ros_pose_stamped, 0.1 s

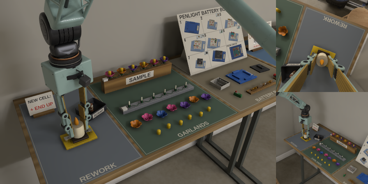R 980 45 57, 0 0 -100, -22 98 0, 42. Camera 330 206 613, 71 -44 -55, -52 -85 1
pose: {position: {x: 0.9797, y: 0.0447, z: 0.0566}, orientation: {x: -0.109, y: 0.994, z: -0.001, w: 0.000}}
gripper: {position: 0.0422}

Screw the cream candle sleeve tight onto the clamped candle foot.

pose: {position: {x: 0.9797, y: 0.0446, z: 0.0567}, orientation: {x: 0.074, y: 0.997, z: -0.001, w: 0.000}}
gripper: {position: 0.0297}
